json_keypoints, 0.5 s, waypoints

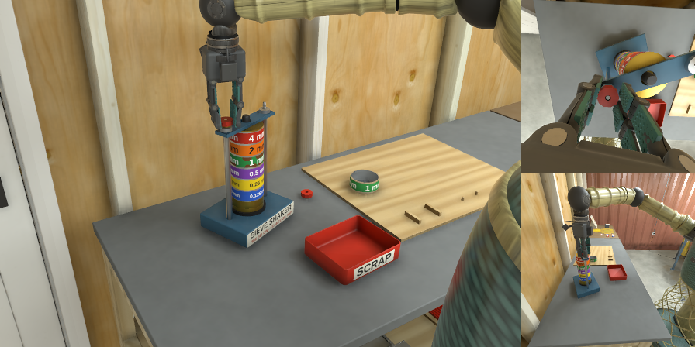R 852 37 307, 1 0 -100, -19 -98 0, 29. Camera -89 432 718, 78 -40 -48, -46 -89 0
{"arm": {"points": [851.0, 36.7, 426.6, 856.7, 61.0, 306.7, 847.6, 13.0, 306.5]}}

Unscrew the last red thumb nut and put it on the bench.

{"arm": {"points": [851.3, 38.7, 425.1, 866.7, 64.0, 305.1, 836.2, 12.7, 305.2]}}
